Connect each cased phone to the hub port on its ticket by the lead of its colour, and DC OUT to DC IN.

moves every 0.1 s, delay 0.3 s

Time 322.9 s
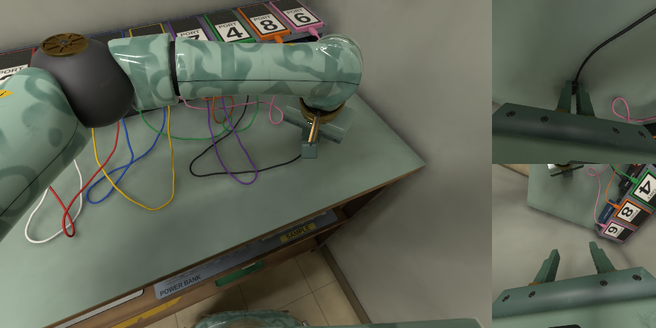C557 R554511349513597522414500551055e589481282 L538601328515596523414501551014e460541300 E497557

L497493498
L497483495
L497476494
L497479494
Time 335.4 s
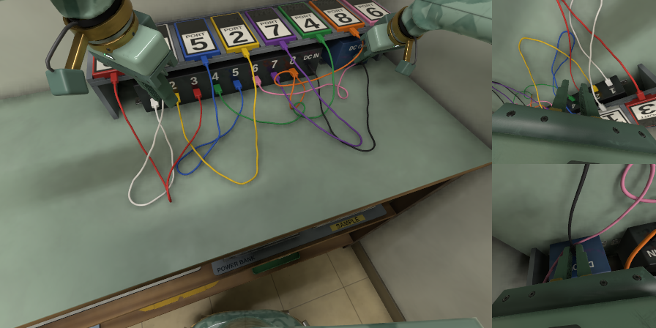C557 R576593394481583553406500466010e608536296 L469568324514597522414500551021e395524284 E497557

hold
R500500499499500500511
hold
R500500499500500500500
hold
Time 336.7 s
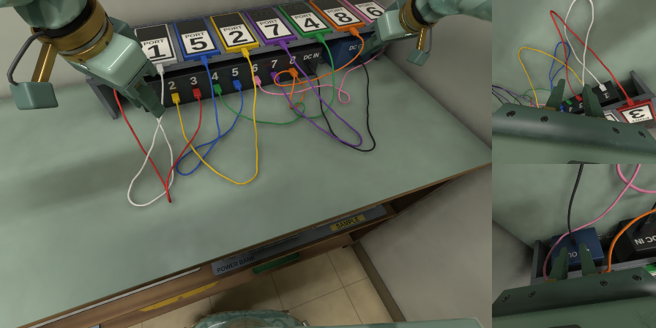C558 R577580389481583553406500466023e614527290 L460567315514597522414500551045e384524273 E497557

R509485447484499494511 L490500490
R509499447483500495500e512488484
R507506457486500496500
R504508472492500498500 L500499500
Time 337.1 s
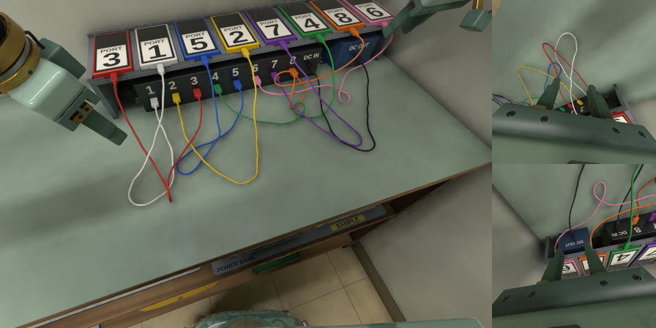C557 R582564367487592537406501466049e621519282 L449566304513596523414500552050e376525263 E497557

R501506485496500499500
R501503493
hold
hold
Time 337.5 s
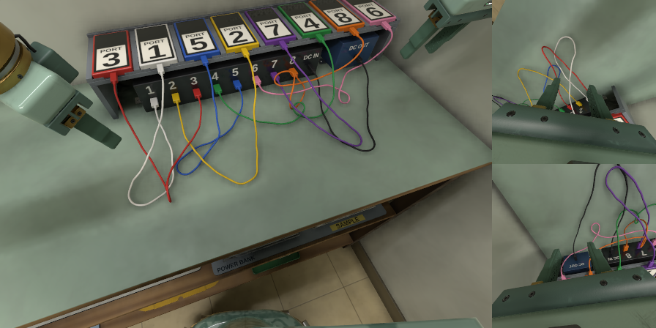C557 R584566355491596525406500467049e625518277 L449566304513597522414500551050e376525263 E497557

hold
R501498505
R503496513501500500497
R505493526504500501500
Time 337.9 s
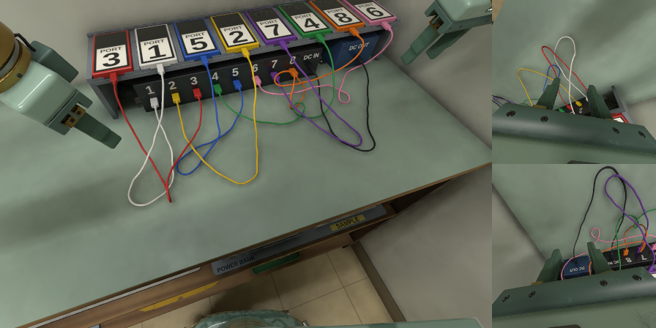C557 R584566354491597524406500467049e625518277 L449566304513597522414500551050e376525263 E497557

R507490538507500502500
R508489547512500504492
R508492553515500505487
R507499553515500505500e484508518
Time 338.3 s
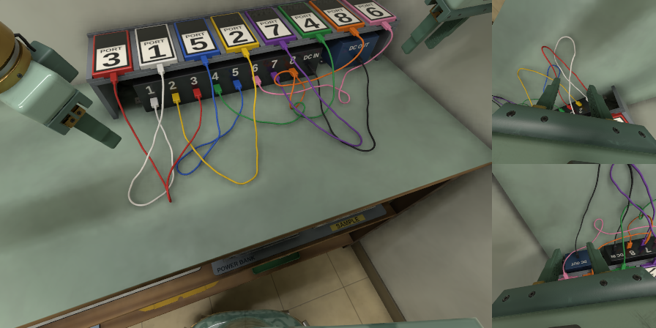C557 R586564365490595529406500466046e620518283 L449566304513597522414500551050e376525263 E497557

R504506550514500504500
R502510540510500502500
R500513528506500501500 L500500499
R499511517
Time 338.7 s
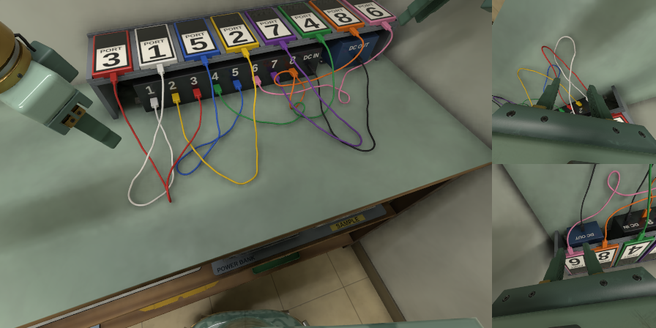C557 R588564388482587547406499466033e613522291 L449566304513597522414500551050e376525263 E497557

R499507508
R499502503
hold
hold
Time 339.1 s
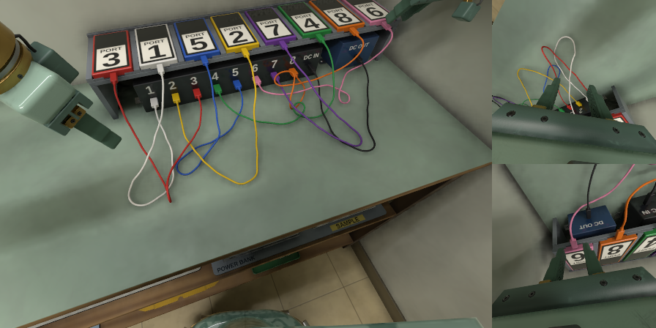C558 R588568396481584551406500466033e607526296 L449566304513597522414500551050e376525262 E497557

R500502501
R500504503
R499507505
R498508506
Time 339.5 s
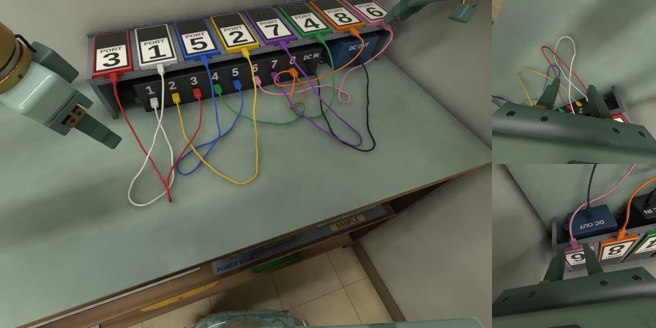C557 R588569397482584551406500466033e606527297 L449567304513597522414500551050e376525263 E497557

R498507505
R499504503
R500501501
hold
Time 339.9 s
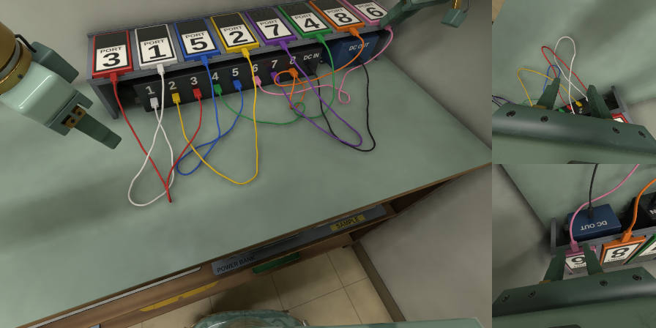C558 R587573399481584551406500466033e603529299 L449567304513597522414500551050e376525262 E497557

hold
R500499500500500500467
hold
hold
hold
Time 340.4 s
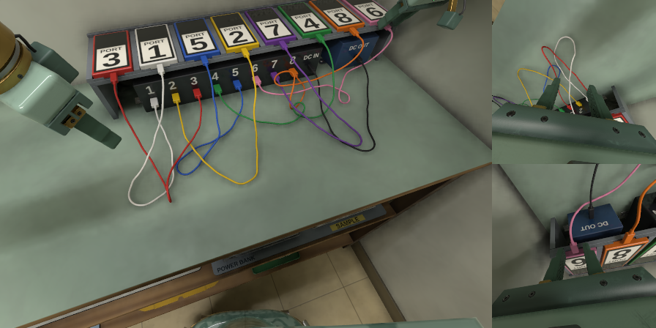C557 R587573400481584551406500466031e602529299 L449566304513597522414500551050e376525263 E497557

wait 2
R498500504502499501500
R497500509504499501500
R496500511506500502500
R496500513508500502500
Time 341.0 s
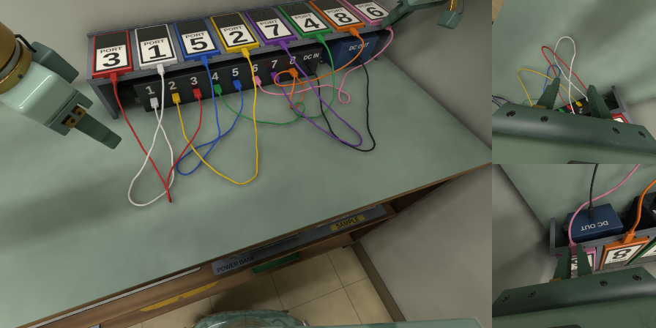C557 R587573400481584551406500466011e602529300 L449567304513597522414500551050e376525263 E497557

R496501512507500502500
hold
R497501511500501500500
R497501511496501498500
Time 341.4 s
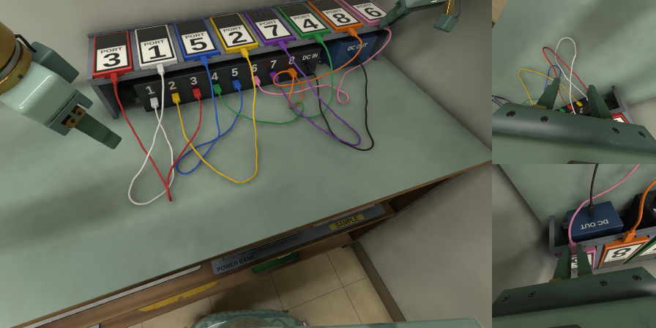C557 R586573402479581555407500464011e603531300 L449566304513597522414500551050e376525264 E497557

R496501511496500498500
R496501510497500499500
R497501509502500500500
R497502508507500501500
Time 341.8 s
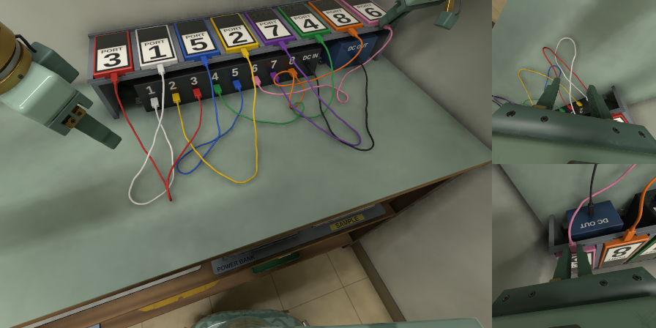C557 R586573402481584550406500465011e596530304 L449566304513597522414500551050e376525264 E497557

R498502505505500502500
R499501501501500501500
R499501501
hold
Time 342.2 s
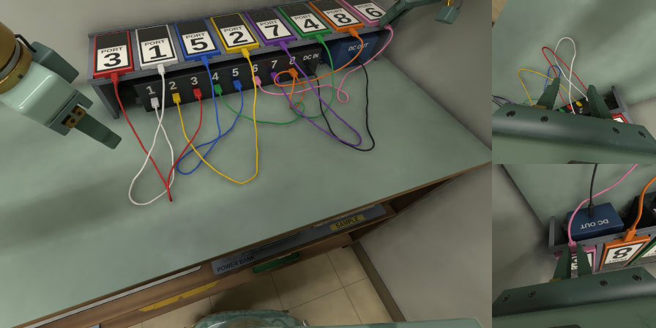C557 R586573402481584550406500465011e597530303 L449566304513597522414500551050e376525263 E497557

hold
hold
R500501499
R500501496
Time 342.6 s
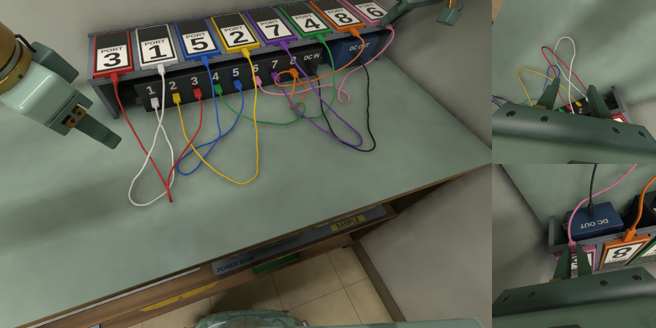C557 R587573401481584550406500465011e598530301 L449566304513597522414500551050e376525263 E497557

R501501496
R501501497
hold
hold
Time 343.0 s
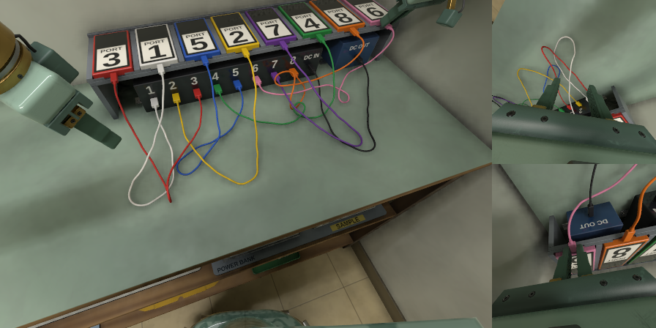C558 R586573401481584551406500465011e601530300 L449566304513597522414500551050e376525262 E497557

R501501498499500500511
hold
hold
hold
R500499498
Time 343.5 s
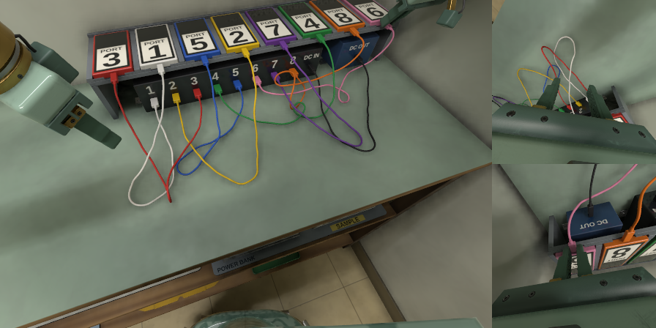C557 R587573400481584551406500465022e601530300 L449567304513597522414500551050e376525263 E497557

R500495495
R501490490500500499503
R502484479498500499500e521485484
R502480467496500499508
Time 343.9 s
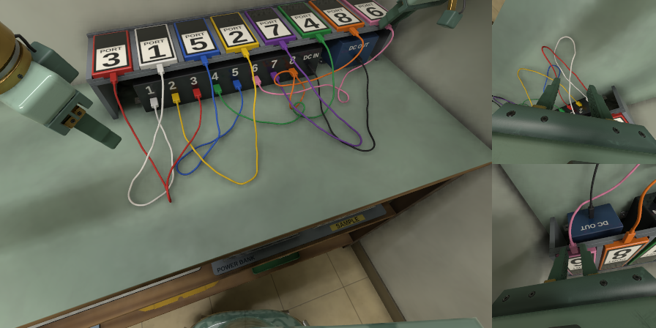C558 R587573400481584551406500465022e602529299 L449567304513597522414500551050e376525262 E497557

R500483455493500498500
R498488448490500497510
R495495444487500496500
R493501444486500496506e517490479
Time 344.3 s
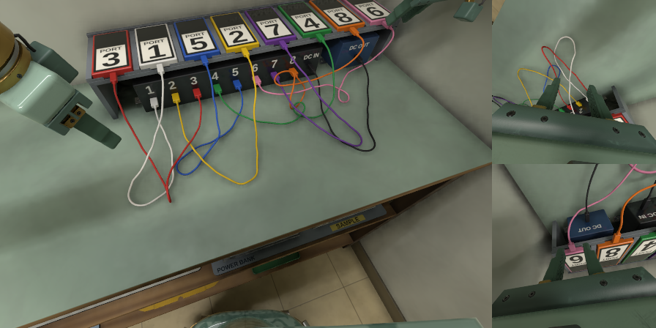C558 R588566389483586547406500465033e614523290 L449566304513597522414500551050e376525262 E497557

R493505449488499496500e514491482
R494506457490499497500
R496505469493500498500
R497503482
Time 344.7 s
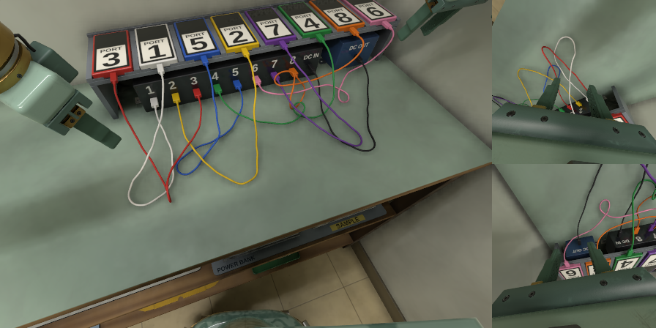C557 R586565365489594532406501465049e622518280 L449566304513597522414500551050e376525263 E497557

R498501492
R499500497
hold
hold
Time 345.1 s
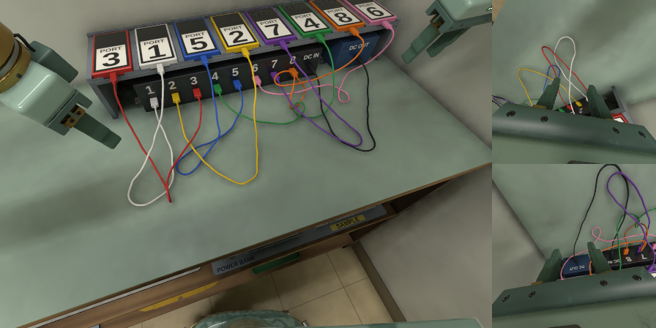C557 R584566354491596525406501465049e625518277 L449566304513597522414500551050e376525263 E497557

hold
hold
hold
hold
